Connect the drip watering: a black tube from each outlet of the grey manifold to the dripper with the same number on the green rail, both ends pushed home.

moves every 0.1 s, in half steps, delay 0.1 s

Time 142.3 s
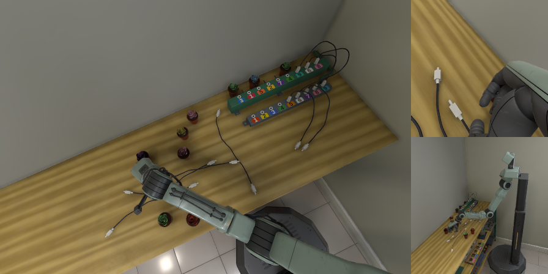C567 R421701289496600495426501568013t522533629i523579631m508552590r486549580e525659237

hold
R488512492500502500500
R475522484
R473528483
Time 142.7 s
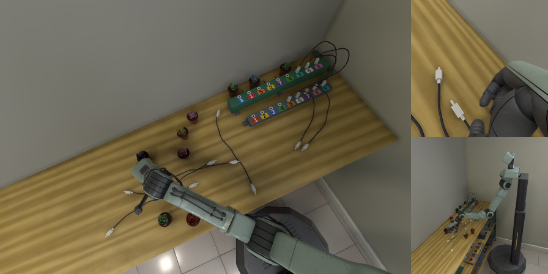C567 R420703289496600495427500568013t522533629i523579631m508552590r486549580e524659237

R477528487t500501500i500498500
R490528493501502503500t500504500i500495500
R497522496t500504500
R501512498500500500500t500504500i501495500
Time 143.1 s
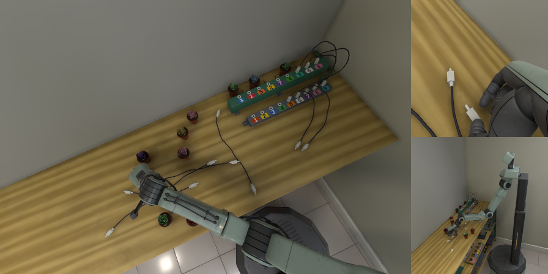C567 R415709286495600495427500569011t522535629i523577631m508552590r486549580e522658236

Ri501495500
Ri501495500
Rt500502500i500495500
R500500500t500498500i500499500
